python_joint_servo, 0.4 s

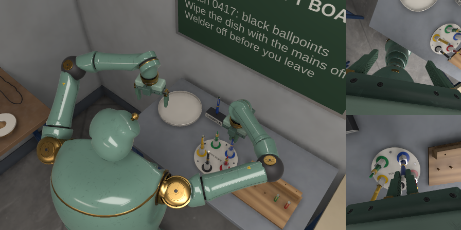R joints 116 61 -114 101 127 -98 84, 480 -353 997, -1 0 -100, -29 -96 0, 13. L joints 130 11 -91 89 -98 117 -141, 412 -1 1201, 0 0 -100, 0 -100 0, 110. Torso joints 323. Base. Camera -318 -401 2166, 56 24 -79, 36 -93 -3
right.servo_j([2.023, 1.066, -1.983, 1.759, 2.220, -1.708, 1.468])
right.gripper.move(0.013)
left.servo_j([2.262, 0.197, -1.594, 1.553, -1.710, 2.047, -2.452])
left.gripper.move(0.110)
torso.move(0.323)
base.move(0.000, 0.000, 0.000)

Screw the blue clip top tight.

right.servo_j([2.028, 1.065, -1.988, 1.760, 2.223, -1.706, 1.507])
right.gripper.move(0.024)
